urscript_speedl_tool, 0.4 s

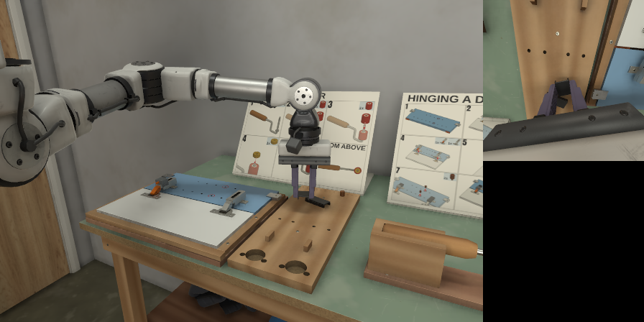R 133 292 675, 0 100 0, -98 0 21, 25. Base. Camera 344, -1 30 95, 100 4 0

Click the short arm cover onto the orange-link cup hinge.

speedl(in_tool([-0.051, 0.212, -0.020, 0.01, 0.00, 0.19]), a=5)
rq_move(255)
set_base([0.000, 0.000, 0.000])
